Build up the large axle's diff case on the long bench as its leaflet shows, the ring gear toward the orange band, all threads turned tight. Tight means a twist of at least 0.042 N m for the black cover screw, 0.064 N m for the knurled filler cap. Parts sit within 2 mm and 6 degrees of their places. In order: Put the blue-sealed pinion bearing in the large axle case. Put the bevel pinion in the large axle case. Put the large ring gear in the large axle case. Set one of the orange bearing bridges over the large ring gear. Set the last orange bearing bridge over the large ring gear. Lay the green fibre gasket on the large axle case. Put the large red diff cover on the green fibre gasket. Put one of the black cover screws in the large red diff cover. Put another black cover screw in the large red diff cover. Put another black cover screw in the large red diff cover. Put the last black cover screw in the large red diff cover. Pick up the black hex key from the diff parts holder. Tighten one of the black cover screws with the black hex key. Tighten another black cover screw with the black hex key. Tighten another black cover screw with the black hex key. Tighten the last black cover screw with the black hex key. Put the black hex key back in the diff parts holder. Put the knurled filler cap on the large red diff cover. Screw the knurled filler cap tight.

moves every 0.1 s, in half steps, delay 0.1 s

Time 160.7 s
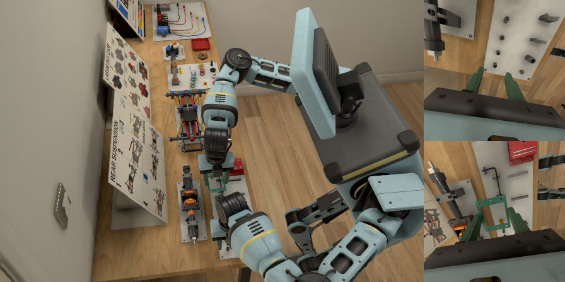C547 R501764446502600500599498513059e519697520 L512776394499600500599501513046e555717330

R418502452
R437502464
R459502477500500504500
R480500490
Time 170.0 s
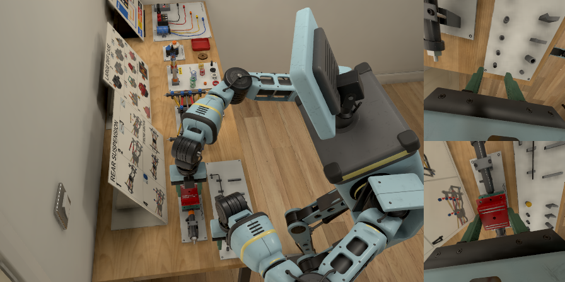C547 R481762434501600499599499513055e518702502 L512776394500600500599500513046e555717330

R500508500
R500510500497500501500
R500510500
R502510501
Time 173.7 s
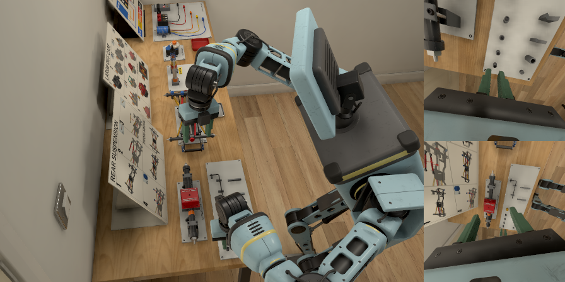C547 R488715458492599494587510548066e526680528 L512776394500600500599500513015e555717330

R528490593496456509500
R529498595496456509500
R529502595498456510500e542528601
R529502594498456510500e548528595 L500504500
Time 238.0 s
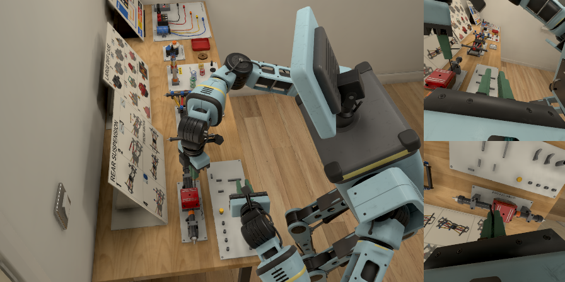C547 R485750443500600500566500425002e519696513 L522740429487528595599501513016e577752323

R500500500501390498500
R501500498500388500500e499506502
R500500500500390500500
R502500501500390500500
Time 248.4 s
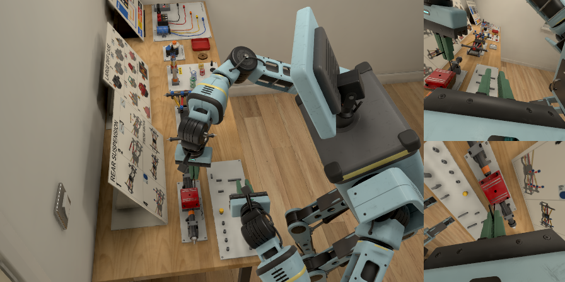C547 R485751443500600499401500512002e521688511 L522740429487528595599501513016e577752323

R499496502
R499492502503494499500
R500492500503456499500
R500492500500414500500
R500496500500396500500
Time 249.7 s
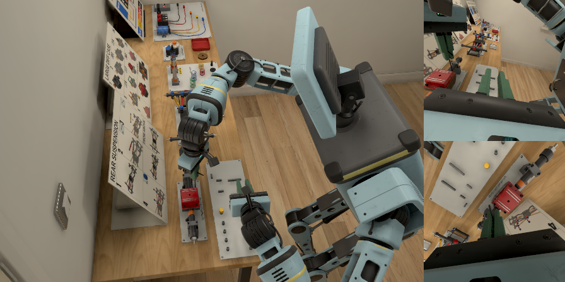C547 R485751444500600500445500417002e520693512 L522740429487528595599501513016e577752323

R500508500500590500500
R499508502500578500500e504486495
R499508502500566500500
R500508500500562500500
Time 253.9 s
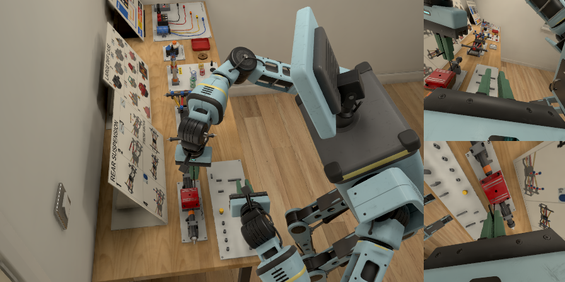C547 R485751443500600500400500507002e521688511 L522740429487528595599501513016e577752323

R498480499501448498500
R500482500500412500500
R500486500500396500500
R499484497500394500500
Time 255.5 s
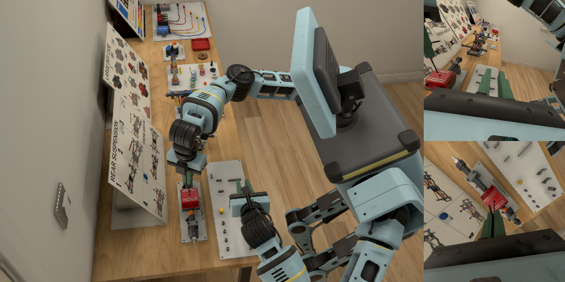C547 R481744433501600500595499470002e520697499 L522740429487528595599501513016e577752323

R490502481500392500500
R493502480500394500500
R492502482500394500500
R492502482500394500500
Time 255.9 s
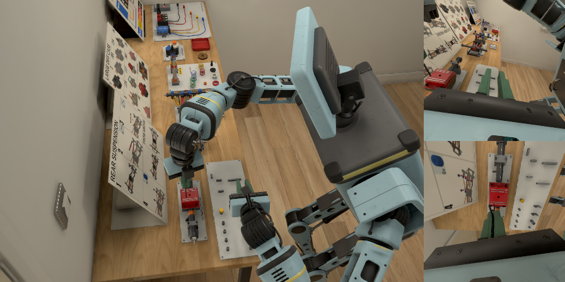C547 R479744429501600500588499548002e521700493 L522740429487528595599501513016e577752323

R493506484500392500500
R494510487502392501500
R497512492500394500500
R499510497500406500500
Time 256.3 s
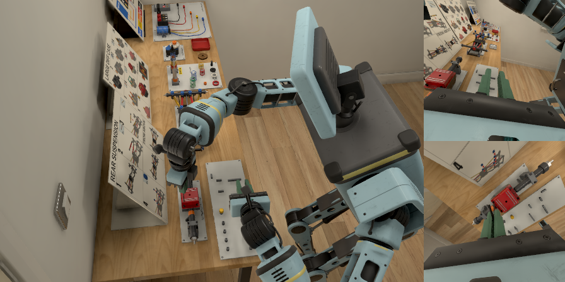C547 R477746426501600500525500597002e522702488 L522740429487528595599501513016e577752323

R500506500500440500500
R500502500500474500500
hold
hold
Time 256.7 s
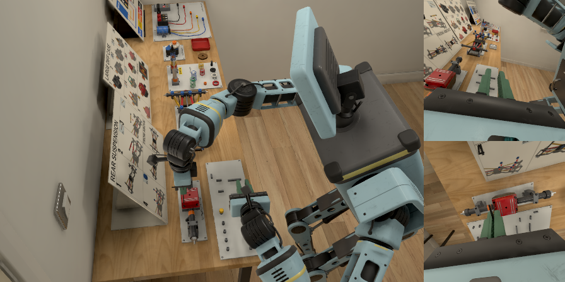C547 R477747426501600500488500599002e522703487 L522740429487528595599501513016e577752323

R500506500500502500500
R503512499500504500500
R503514499500504500500
R500510500500504500500
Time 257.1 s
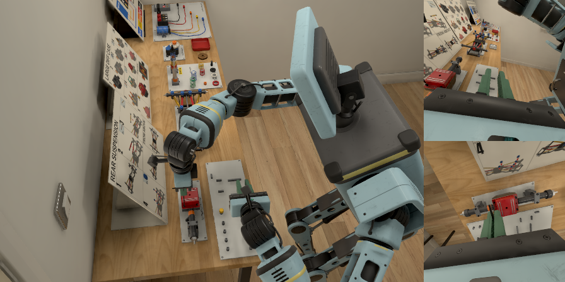C547 R477749425501600500489500599002e521703488 L522740429487528595599501513016e577752323

R500510500
R500512500500508500500
R500508500500544500500
R501504498500582500500
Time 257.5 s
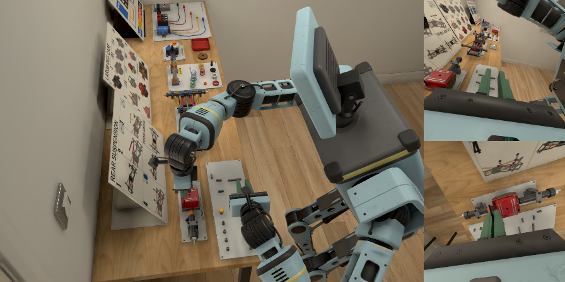C547 R477751425501600500497500600002e521705488 L522740429487528595599501513016e577752323

R501504498500600500500
R501504498498604499500
R500502500498606499500
R500502500501606498500
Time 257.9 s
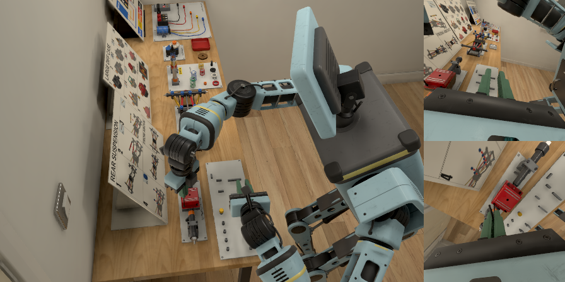C547 R477751425501600499566500575002e521704488 L522740429487528595599501513016e577752323

R500502500501606498500
R500502500500606500500e501490496
R500502500500604500500
R500502500500604500500
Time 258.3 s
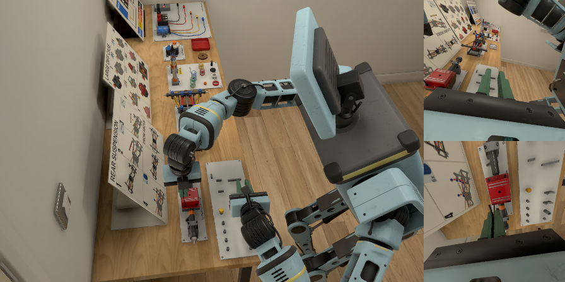C547 R477751425501600499600499505002e521703488 L522740429487528595599501513016e576752323

R500500500500604500500
R500502500500604500500
R500502500500604500500
R500500500501604498500
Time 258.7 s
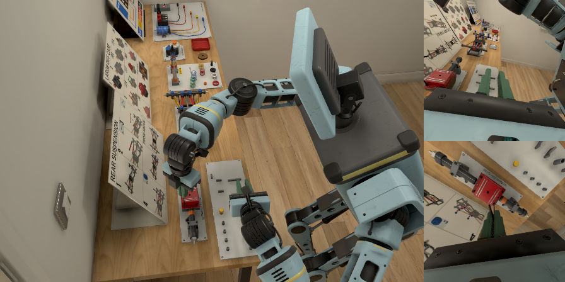C547 R477751425501600499574499433002e522702488 L522740429487528595599501513016e576752322

R500502500501602498500
R500502500500604500500
R500502500500604500500
R500500500500604500500
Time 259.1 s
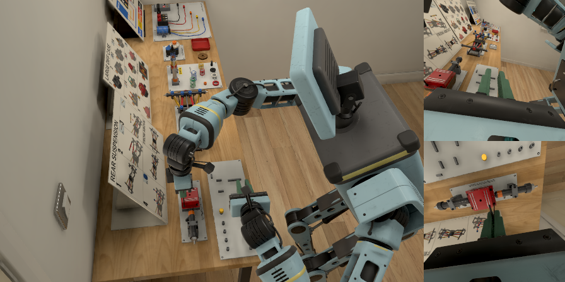C547 R477751425501600500505499400002e522702487 L522740429487528595599501513016e576752322

R502500501500604500500
R502500501500604500500
R502500501498604499500
R500500500498604499500
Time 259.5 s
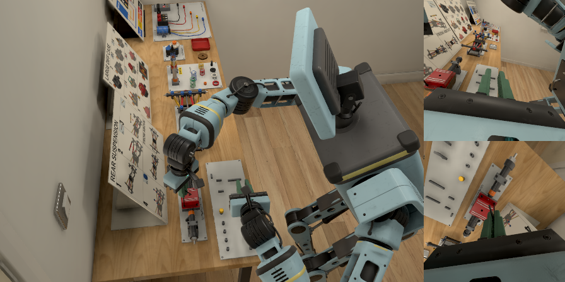C547 R477751425501600500432500426002e522701487 L522740429487528595599501513016e576752322

R500500500500602500500
R500500500500602500500
R502500501500604500500e504486501
R500500500498598499500
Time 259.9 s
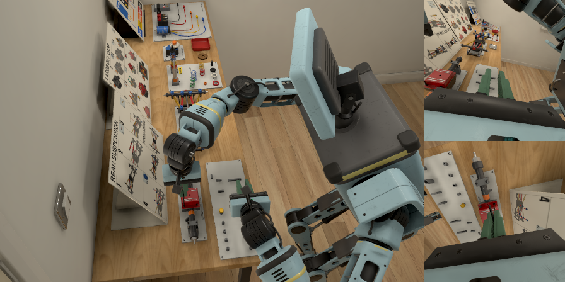C547 R477751426501600500400501495002e522700487 L522740429487528595599501513016e576752322

R500500500500560500500
R500500500500520500500
hold
hold
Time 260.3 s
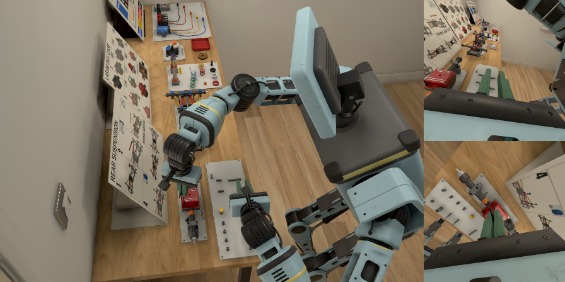C547 R477751426501600499405501531002e523698487 L522740429487528595599501513016e577752323

R500496500500500500500
R500492500500494500500
R500490500500456500500
R500492500500412500500
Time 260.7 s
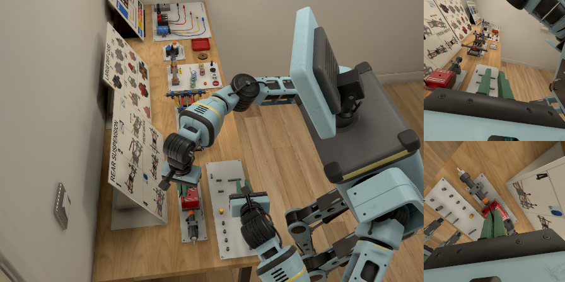C547 R477750426501600499403502526002e523698487 L522740429487528595599501513016e577752323

R500498500500394500500
R498502499500392500500
R498502499500390500500
R498502499500390500500
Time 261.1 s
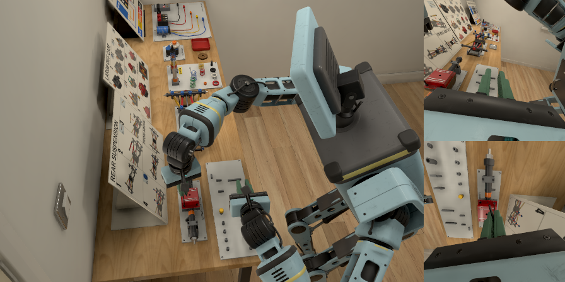C547 R477749425502600499414501449002e522699487 L522740429487528595599501513016e577752323

R501500498500390500500
R501500498500390500500
R501500498500390500500
R500500500500390500500
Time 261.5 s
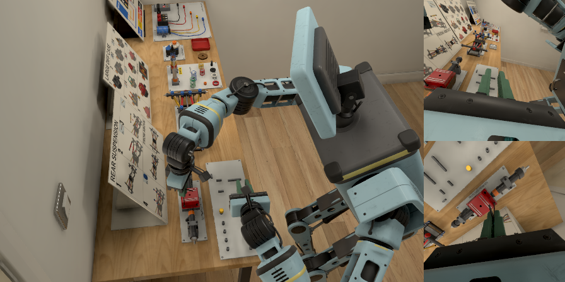C547 R477750425502600499480500402002e522701487 L522740429487528595599501513016e577752323

R500500500500390500500
R501500498500390500500
R501500498500390500500
R501500498500390500500
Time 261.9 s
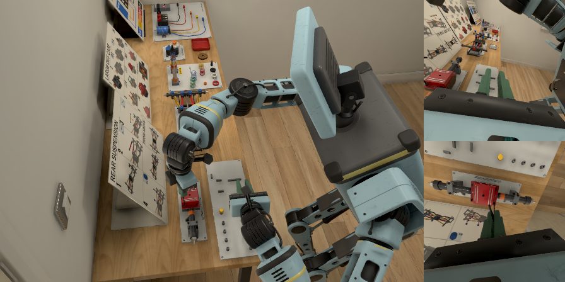C547 R477750425501600500559499419002e522702487 L522740429487528595599501513016e577752323

R500500500500390500500
R502500501500390500500
R502500501500390500500
R502500501500390500500
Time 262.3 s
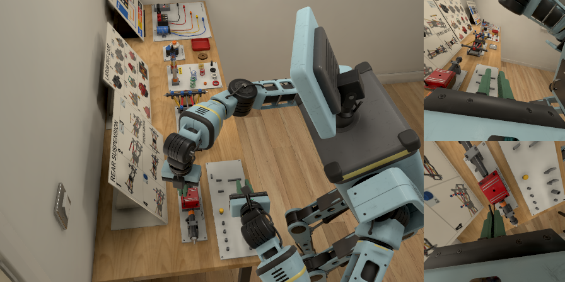C547 R477750425501600500599499490002e522703487 L522740429487528595599501513016e577752323

R500500500501390498500
R500500500501390498500
R500500500500392500500
R501500503500390500500
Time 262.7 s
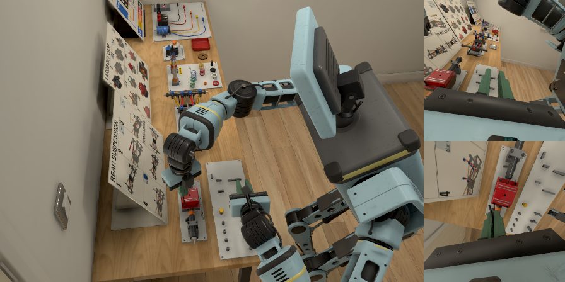C547 R477750425501600500575499566002e522703487 L522740429487528595599501513016e577752323

R499500502500390500500
R499500502500390500500
R500500500500390500500
R500502500501398498500
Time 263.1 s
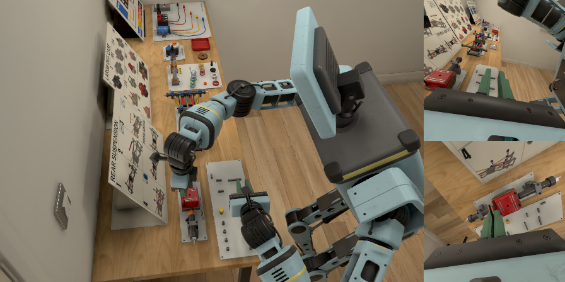C547 R477750425501600499501501600002e521704488 L522740429487528595599501513016e577752323

R500506500501436498500
R500512500500486500500
R500510500500542500500
R500508500500588500500
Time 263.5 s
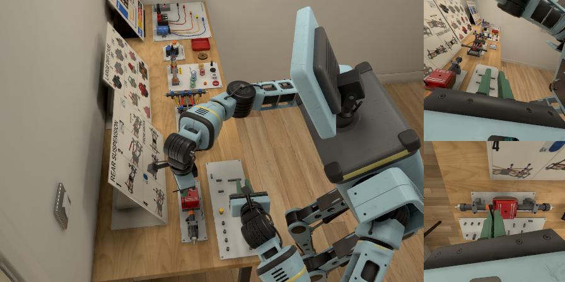C547 R477750425501600499469501595002e521705488 L522740429487528595599501513016e577752323

R500508500500608500500
R500508500500612500500
R500508500501612498500e501494496 Le500500500
R500508500501612498500
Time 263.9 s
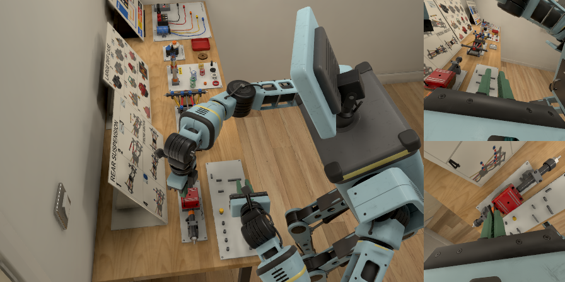C547 R477750425501600499545501589002e521705488 L522740429487528595599501513016e577752323

R500506500503612499500
R500506500501612498500
R500506500500612500500
R500504500500612500500
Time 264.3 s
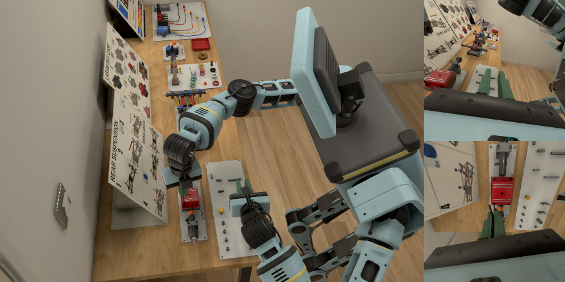C547 R477750425501600499596499526002e521703487 L522740429487528595599501513016e577752323

R500504500500612500500
R500504500500612500500
R500504500500614500500
R500504500501612498500
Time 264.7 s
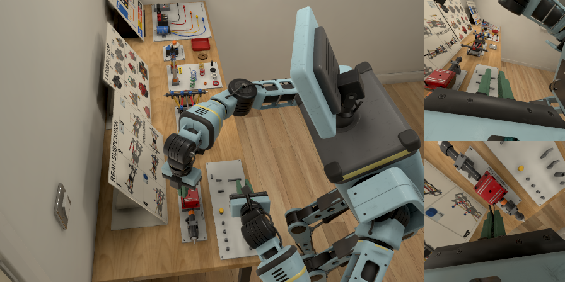C547 R477751425501600499584499446002e522703488 L522740429487528595599501513016e577752323

R500504500501610498500
R500504500500610500500
R500504500500612500500
R500504500500612500500
